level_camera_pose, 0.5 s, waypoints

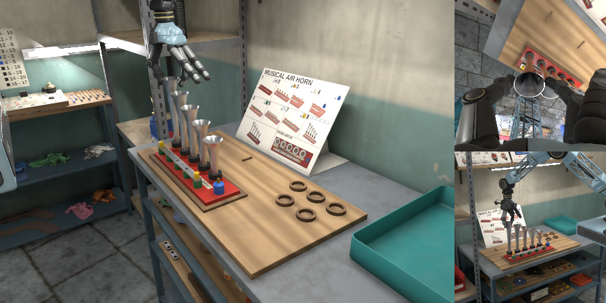R -195 233 1083, 0 100 -1, 88 -1 -47, 58, tips 0 -41 175, 30 122 159, 0 40 178, -30 125 157. Base. Camera 523, -2 42 91, 100 4 0
R451558521500600499588499453058t500500500i500500500m500500500r500500500 B500500500

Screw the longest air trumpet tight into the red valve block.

R451558521499600499589501546058i500504496r500500501
